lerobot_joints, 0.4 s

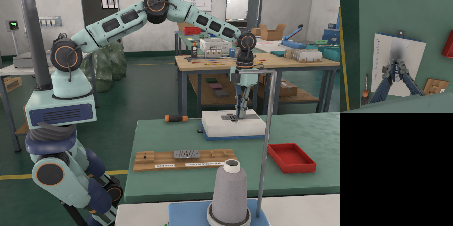R joints 0 61 -27 60 26 65 144, 662 -147 82, 0 1 -100, 17 -98 -1, 8. Torso joints 361. Base. Camera 80 -1041 480, 28 89 -36, 95 -31 -2
{"j1.pos": 0.3, "j2.pos": 61.1, "j3.pos": -27.1, "j4.pos": 59.6, "j5.pos": 26.5, "j6.pos": 64.9, "j7.pos": 143.8, "grip.pos": 6, "t1.pos": 360.8, "forward.pos": 0.0, "left.pos": 0.0, "turn_left.pos": 0.0}

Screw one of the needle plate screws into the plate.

{"j1.pos": -1.7, "j2.pos": 62.0, "j3.pos": -31.8, "j4.pos": 59.7, "j5.pos": 31.0, "j6.pos": 65.9, "j7.pos": 167.7, "grip.pos": 13, "t1.pos": 360.8, "forward.pos": 0.1, "left.pos": 0.0, "turn_left.pos": 0.0}
